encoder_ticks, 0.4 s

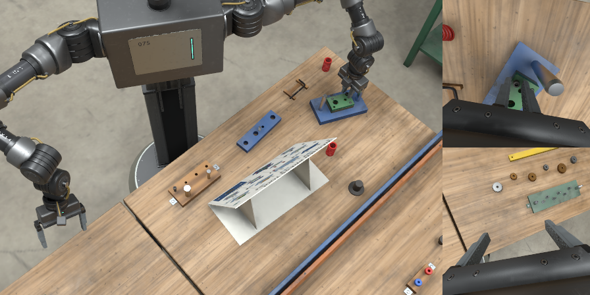R joints 108 52 -117 112 -67 -18 -57, 560 -391 271, 40 -11 -91, 35 -90 26, 110. L joints 91 112 -132 96 -49 -5 8, 116 684 69, 0 0 -100, 90 43 0, 22. Torso joints 907. Base. Camera 1122 -52 1679, -47 11 -88, 21 98 1
3278,2644,716,3324,1288,1842,1399,110,3083,3318,543,3143,1492,1997,2142,22,907,0,0,2048

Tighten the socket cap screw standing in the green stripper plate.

3282,2645,716,3326,1285,1845,1400,110,3184,3357,538,3137,1404,1964,2684,22,904,0,0,2048
